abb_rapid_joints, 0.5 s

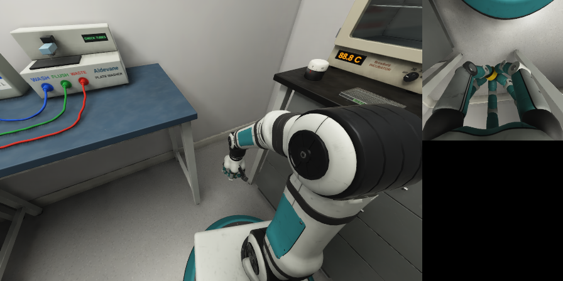R joints -1 2 136 0 41 -44, 413 7 472, 0 0 -100, 70 71 0, 14, tips 0 -16 146, 18 -5 147, 8 12 146, -9 12 146, -19 -6 146. Torso joints 182. Base. Head -8 45. Camera 21 175 1130, 70 -10 -71, -14 -99 0
MoveAbsJ [-1.2,2.4,135.9,-0.2,41.5,-44.0], vmax, fine, tool0;
g_MoveTo 14.3;
Set_thumb [0.0,-15.8,146.1];
Set_index [18.1,-5.0,146.9];
Set_middle [8.5,11.6,145.7];
Set_ring [-9.3,12.2,145.5];
Set_little [-18.7,-5.5,146.3];
Set_torso [181.5];
Set_base [0.0,0.0,0.0];
Set_head [-8.1,45.0];

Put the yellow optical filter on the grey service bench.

MoveAbsJ [-1.3,3.1,135.9,-0.2,40.7,-44.0], vmax, fine, tool0;
g_MoveTo 0.0;
Set_thumb [0.0,-4.0,139.7];
Set_index [-1.8,-4.8,135.9];
Set_middle [7.2,6.2,143.3];
Set_ring [-7.1,5.0,142.2];
Set_little [0.2,-4.4,136.3];
Set_torso [232.5];
Set_base [0.1,0.0,0.0];
